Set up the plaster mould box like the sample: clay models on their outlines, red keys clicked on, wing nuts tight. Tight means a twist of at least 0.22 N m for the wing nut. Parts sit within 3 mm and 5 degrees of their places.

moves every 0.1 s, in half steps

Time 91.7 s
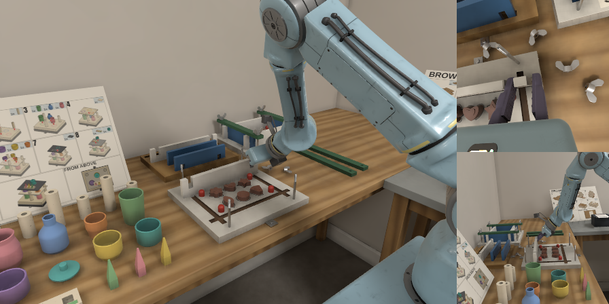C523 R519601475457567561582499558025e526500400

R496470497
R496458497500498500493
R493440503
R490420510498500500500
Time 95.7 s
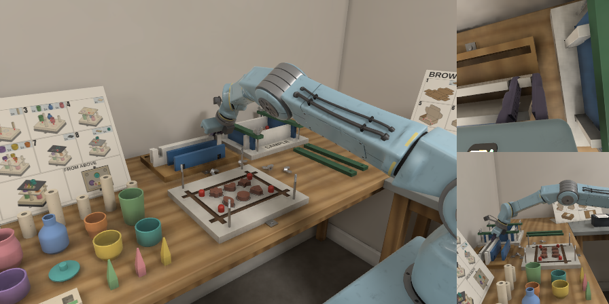C523 R487602527468583545581499559017e528540429

hold
hold
R500500500
hold
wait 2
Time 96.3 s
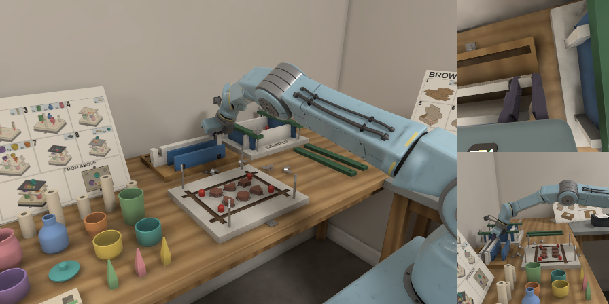C523 R487602527468583545581499559016e528540429

R500480500
R500458500
R500432498
R503416494
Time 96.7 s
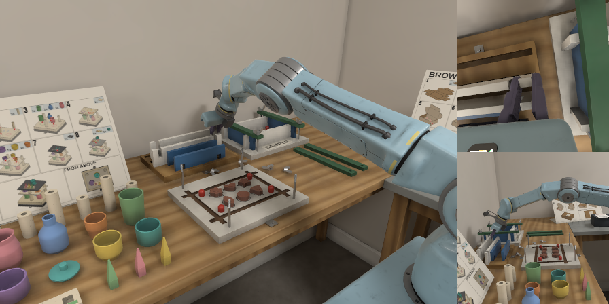C523 R487596527468583546581499559016e528535428

R515414472
R530420449
R541450432
R546482425
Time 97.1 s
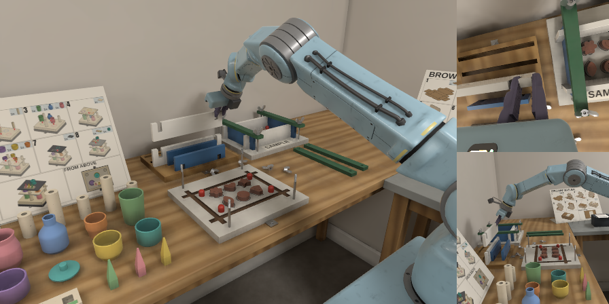C523 R493578518468583546581499559016e528515417

R552500418
R555502410
R560504403
R563504400
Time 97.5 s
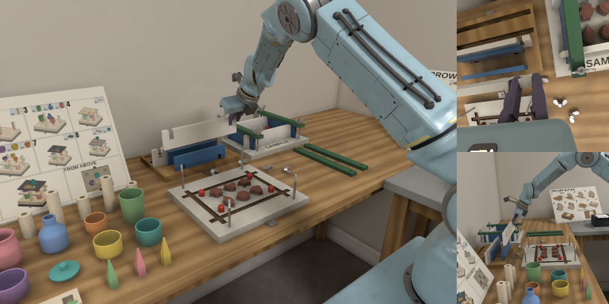C523 R505578499468583546581499559016e535495405

R565504400
R565504400
R563504402498500500500e564440461
R562504406
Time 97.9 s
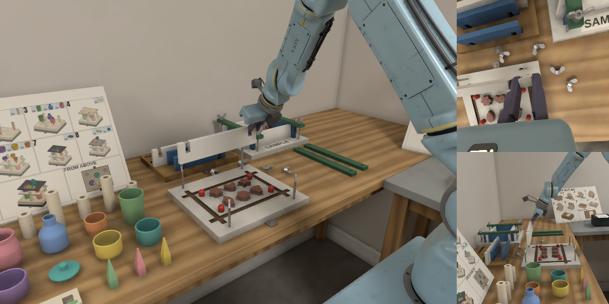C523 R519578477468583546581499559016e549480396

R557504413e548458462
R559510411e523468451
R558514407498500500500e505476448
R552538418e479496468
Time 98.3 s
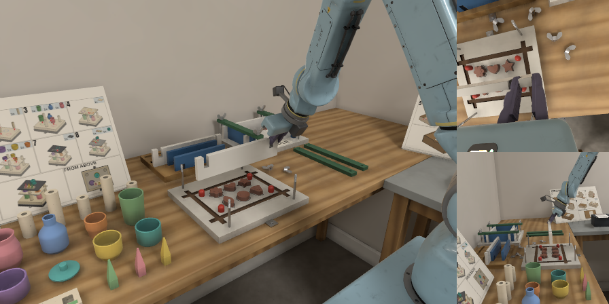C523 R531580457468583545581499559016e555472385

R545570433
R528574460
R515558482
R507536495
